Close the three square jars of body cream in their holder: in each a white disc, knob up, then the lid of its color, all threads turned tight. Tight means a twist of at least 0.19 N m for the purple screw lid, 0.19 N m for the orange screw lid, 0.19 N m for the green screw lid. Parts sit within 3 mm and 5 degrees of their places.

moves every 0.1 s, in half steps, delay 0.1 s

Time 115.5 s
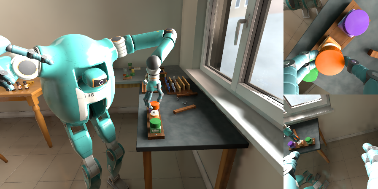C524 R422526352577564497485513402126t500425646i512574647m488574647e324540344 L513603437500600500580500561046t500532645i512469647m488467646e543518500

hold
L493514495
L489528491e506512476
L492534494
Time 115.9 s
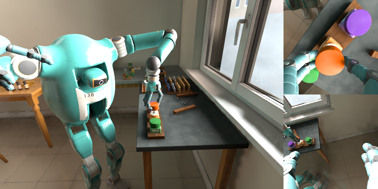C524 R422526352576564497485513402126t500425646i512574647m488574647e324540343 L512606436500600500580500560046t500532645i512469647m488467646e543519498

L495530496
L498522499
L498514499
L500508500
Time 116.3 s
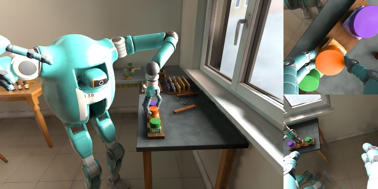C524 R422526352577564497485513402126t500425646i512574647m488574647e325540343 L511611435500600500580500560046t500532645i512469647m488467646e544522496

L500506500
L500506500
L500506500
hold
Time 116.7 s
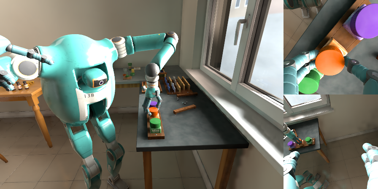C524 R422526352577564497485513402126t500425646i512574647m488574647e325540343 L511612435500600500580500560046t500532645i512469647m488467646e544523495

hold
L500496500
L500492500
L500490500
L500490500
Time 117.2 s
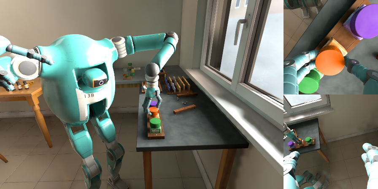C524 R422526352577564497485513402126t500425646i512574647m488574647e325540343 L511611435500600500580500560046t500532645i512469647m488467646e544522496

hold
hold
hold
L500502496
